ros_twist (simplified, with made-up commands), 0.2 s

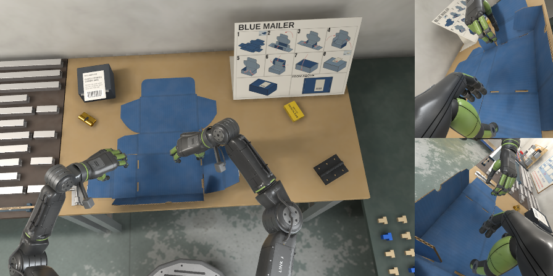R 550 10 85, -1 6 -100, -13 99 6, 50, tips 15 14 125, 24 79 126, 7 79 125, -10 40 66, -21 39 60. L 489 250 70, 12 -8 -99, -67 73 -14, 56, tips 15 -11 124, 21 -83 125, 4 -83 126, -12 -83 122, -28 -85 109. Base. Camera 176 -85 1290, 35 3 -94, 8 -100 0

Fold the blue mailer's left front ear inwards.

right_twist: {linear: {x: 0.016, y: 0.046, z: -0.114}, angular: {x: -0.12, y: 0.02, z: 0.00}}
right_gripper: {position: 0.039}
right_thumb: {thumb_x: 0.000, thumb_y: 0.044, thumb_z: -0.005}
right_index: {index_x: 0.000, index_y: -0.026, index_z: -0.005}
right_middle: {middle_x: 0.000, middle_y: -0.023, middle_z: -0.005}
right_ring: {ring_x: 0.002, ring_y: 0.004, ring_z: -0.011}
right_little: {little_x: -0.002, little_y: 0.000, little_z: -0.010}
left_twist: {linear: {x: -0.222, y: -0.034, z: 0.018}, angular: {x: -0.19, y: -0.10, z: 0.92}}
left_gripper: {position: 0.057}
left_thumb: {thumb_x: 0.000, thumb_y: 0.000, thumb_z: 0.000}
left_index: {index_x: 0.000, index_y: 0.000, index_z: 0.000}
left_middle: {middle_x: 0.000, middle_y: 0.000, middle_z: 0.000}
left_ring: {ring_x: 0.000, ring_y: 0.000, ring_z: 0.000}
left_little: {little_x: 0.000, little_y: 0.000, little_z: 0.000}
cmd_vel: {linear: {x: 0.000, y: 0.000}, angular: {z: 0.00}}
